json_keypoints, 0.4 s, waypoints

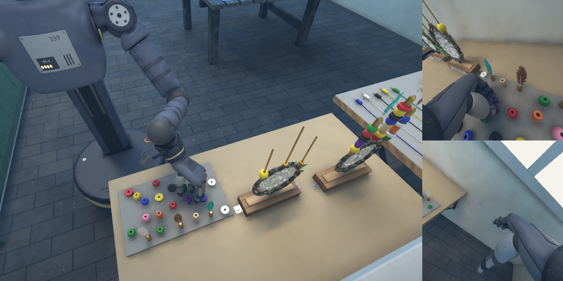R 540 -220 1035, 0 0 -100, 100 0 0, 96, tips 15 -12 123, 21 106 124, 4 106 125, -13 107 122, -28 104 102. L 631 243 749, 25 -24 -94, -68 -73 0, 8, tips 16 -30 125, 16 -63 126, 7 -44 74, -10 -40 66, -22 -39 60. Base. Camera 907 179 1362, -57 27 -77, 41 91 2
{"right": {"points": [540.1, -220.1, 1154.5, 482.1, -220.1, 1034.5, 598.1, -220.1, 1034.5], "thumb": [14.9, -12.1, 123.1], "index": [21.1, 105.7, 124.2], "middle": [3.9, 106.3, 125.3], "ring": [-12.5, 106.7, 121.6], "little": [-28.2, 104.4, 102.2]}, "left": {"points": [600.8, 270.9, 861.4, 621.5, 232.2, 748.9, 640.8, 253.1, 748.8], "thumb": [15.6, -29.8, 124.7], "index": [15.7, -62.5, 126.2], "middle": [6.5, -44.1, 74.1], "ring": [-10.0, -40.2, 66.0], "little": [-21.6, -39.1, 59.6]}, "base": [0.0, 0.0, 0.000]}

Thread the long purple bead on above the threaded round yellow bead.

{"right": {"points": [539.9, -219.9, 1154.7, 481.9, -219.9, 1034.7, 597.9, -219.9, 1034.7], "thumb": [14.9, -12.0, 123.1]}, "left": {"points": [601.0, 271.1, 861.4, 624.6, 235.4, 748.9, 638.2, 250.1, 748.8], "thumb": [16.3, -37.9, 122.5], "index": [16.9, -51.8, 123.2], "middle": [6.5, -43.6, 72.1], "ring": [-10.0, -40.2, 64.0], "little": [-20.6, -39.1, 57.6]}, "base": [-0.1, 0.0, 0.000]}
